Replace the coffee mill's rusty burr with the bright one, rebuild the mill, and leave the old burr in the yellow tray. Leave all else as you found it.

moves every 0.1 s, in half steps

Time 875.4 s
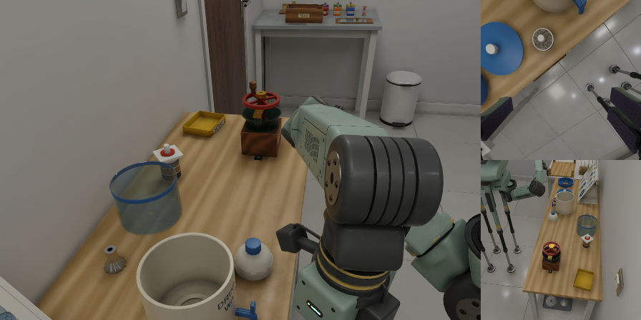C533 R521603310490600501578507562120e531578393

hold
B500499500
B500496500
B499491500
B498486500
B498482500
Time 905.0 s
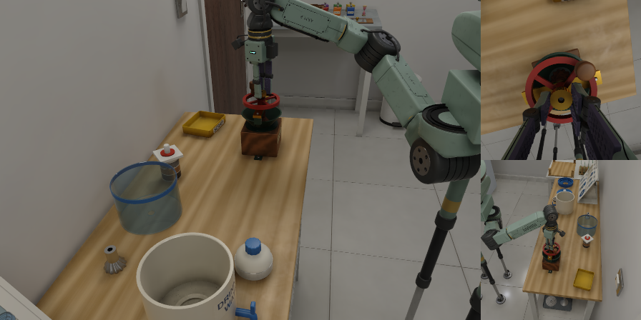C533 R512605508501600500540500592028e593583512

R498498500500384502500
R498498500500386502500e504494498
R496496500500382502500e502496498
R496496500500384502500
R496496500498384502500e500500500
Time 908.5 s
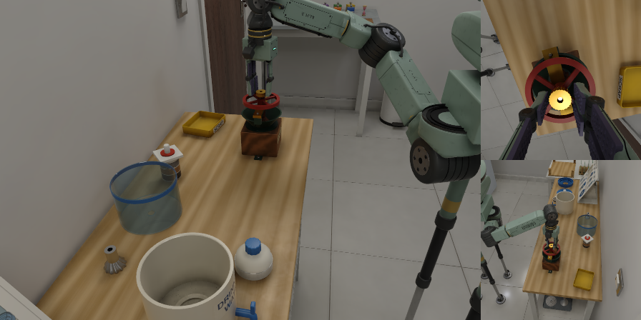C533 R512605508500600500417500555035e595579510

R500500500500616500500e500498500
R500498500500616500500e500500500
R500500498500616500500e498502500
R500502500500612500500e500502500
R500500500500616500500e500500500
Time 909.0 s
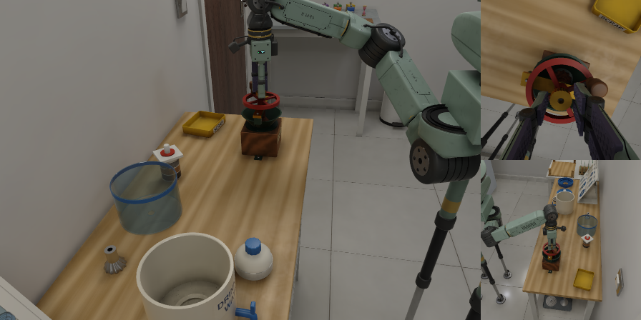C533 R512605508500600500504500600035e595579510

R500500500500614500500e500498500
R500500500500614500500e500498500
R500502500500614500500e500498500
R500502500500616500500e500500500
R500500500500616500500e500500500
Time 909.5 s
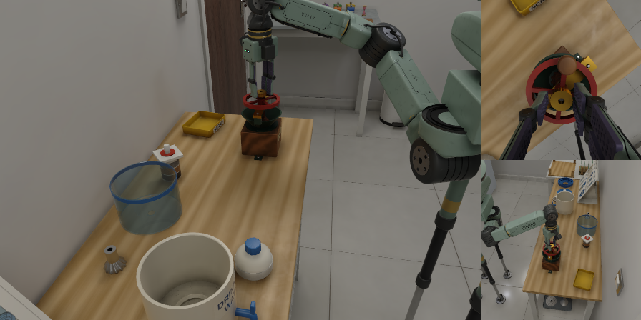C533 R512605508500600500588500548035e595578510

R500500500500612500500e500500500
R500500500500614500500e500502500
R500500500500608500500e498500500
R500500500500570500500
R500500500500528500500
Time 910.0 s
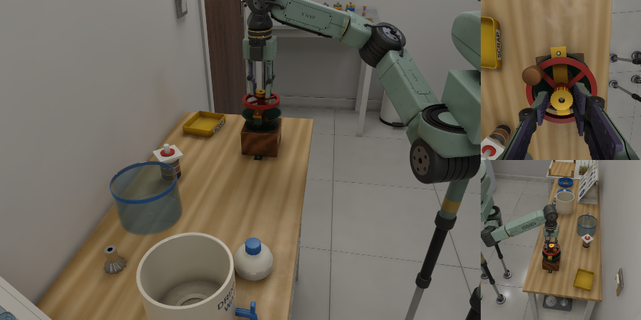C533 R512605508500600500595500469035e595578510

hold
R500500500498500500483
hold
hold
hold
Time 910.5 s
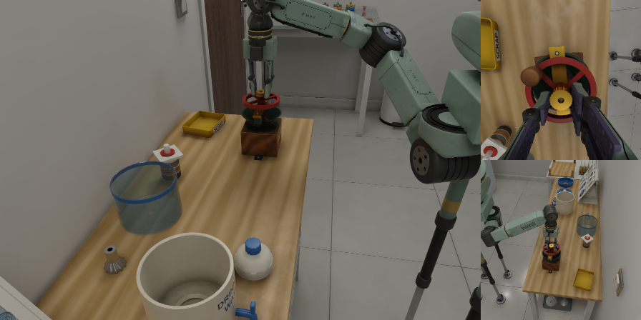C533 R512605508500600499595500469028e596578510

hold
hold
R498500500502492500500
R498500500502454500500
R498500500500412500500e486528510
